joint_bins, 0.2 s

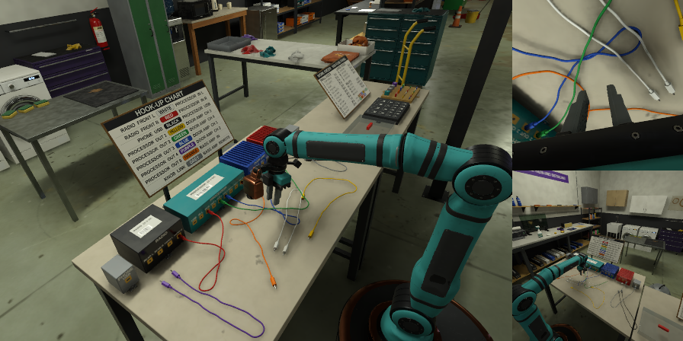R joints 13 -7 106 7 77 -70, 591 -93 90, 9 11 -99, -83 56 -1, 28. Base. Camera 362 739 815, 27 -78 -57, -96 -29 -5

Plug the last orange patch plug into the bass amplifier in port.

106 123 132 123 132 108 65 128 128 128
